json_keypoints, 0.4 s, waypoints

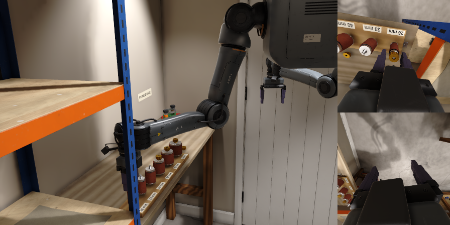R 534 8 255, 0 0 -100, 0 -100 0, 94. L -108 638 106, 0 -1 -100, -95 31 0, 42. Base. Camera -1108 375 668, 96 11 -27, 10 -99 -4
{"right": {"points": [534.5, 8.3, 375.3, 534.5, 65.3, 255.3, 534.5, -48.7, 255.3]}, "left": {"points": [-108.0, 638.2, 225.9, -137.7, 647.0, 106.0, -79.1, 628.1, 105.9]}, "base": [0.0, 0.0, 0.000]}

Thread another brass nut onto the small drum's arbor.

{"right": {"points": [534.6, 8.1, 375.6, 534.7, 65.1, 255.6, 534.6, -48.9, 255.6]}, "left": {"points": [-98.2, 639.3, 255.9, -128.8, 633.5, 136.0, -68.0, 643.6, 135.8]}, "base": [0.3, -0.1, 0.000]}
